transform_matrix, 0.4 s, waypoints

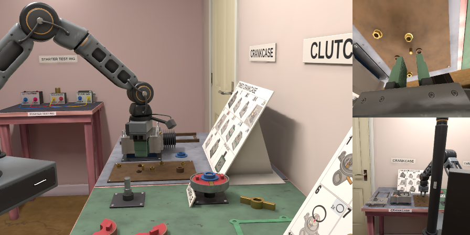R 400 338 63, 0 0 -100, 24 -97 0, 22. Base. Camera 886 -582 354, -36 91 -17, 93 37 -2
matrix: 0.970 0.241 -0.001 0.400 0.241 -0.970 -0.003 0.338 -0.001 0.002 -1.000 0.063; gripper: 0.022
base: 0.000 0.000 0.000

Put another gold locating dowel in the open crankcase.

matrix: 0.971 0.240 0.001 0.400 0.240 -0.971 -0.001 0.338 0.000 0.001 -1.000 0.025
